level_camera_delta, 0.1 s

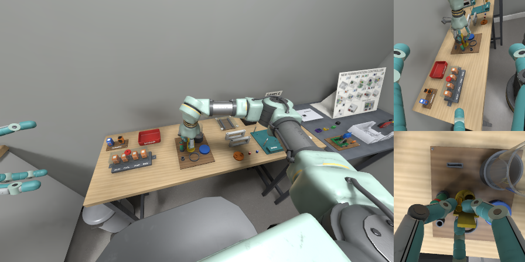R -42 502 449, -11 97 22, 96 16 -21, 19, tips 0 -12 147, 8 7 146, -25 15 146. L -372 258 167, 70 42 58, 67 -9 -74, 142, tips 0 82 147, 71 -41 147, -71 -41 147. Base. Camera 581, 0 70 72, 100 0 0

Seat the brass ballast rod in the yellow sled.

R500512500500500500486t500504498i494493496m500500500 L500500500500500500500 B500500500
